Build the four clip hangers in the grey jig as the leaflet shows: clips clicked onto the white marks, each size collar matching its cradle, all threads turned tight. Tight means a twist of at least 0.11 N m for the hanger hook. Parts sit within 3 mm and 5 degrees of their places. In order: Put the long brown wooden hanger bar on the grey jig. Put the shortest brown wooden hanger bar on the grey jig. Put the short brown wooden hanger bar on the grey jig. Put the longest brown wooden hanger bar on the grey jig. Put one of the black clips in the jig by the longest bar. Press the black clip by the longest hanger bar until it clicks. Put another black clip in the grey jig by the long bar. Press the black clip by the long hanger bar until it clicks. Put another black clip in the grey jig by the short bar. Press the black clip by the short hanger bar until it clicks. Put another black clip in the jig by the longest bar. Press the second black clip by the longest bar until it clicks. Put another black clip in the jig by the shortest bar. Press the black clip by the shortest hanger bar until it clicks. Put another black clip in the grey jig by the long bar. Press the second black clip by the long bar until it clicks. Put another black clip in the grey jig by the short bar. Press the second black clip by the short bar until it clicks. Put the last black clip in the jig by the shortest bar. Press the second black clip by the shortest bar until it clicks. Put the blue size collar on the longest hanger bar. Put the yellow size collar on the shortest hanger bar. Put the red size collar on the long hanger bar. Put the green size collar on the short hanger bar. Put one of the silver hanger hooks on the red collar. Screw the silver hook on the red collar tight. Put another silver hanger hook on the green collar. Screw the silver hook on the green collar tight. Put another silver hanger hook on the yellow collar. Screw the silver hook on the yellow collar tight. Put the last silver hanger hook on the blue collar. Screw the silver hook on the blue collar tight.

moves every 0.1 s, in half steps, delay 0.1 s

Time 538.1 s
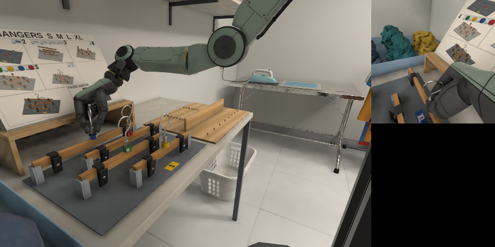C521 R429563401510590457401503484001t520541649i522568650m508554576r487552568e532502402

hold
R500498500
hold
hold
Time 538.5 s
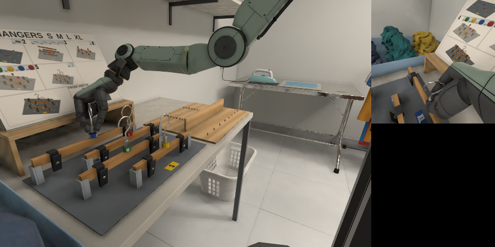C521 R429562401510590457401503484001t520541649i522568650m508554576r487552568e532502402

hold
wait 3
R503502499t501506499i501493498
R503506499t499500500i500499500
Rt500499500i500501500
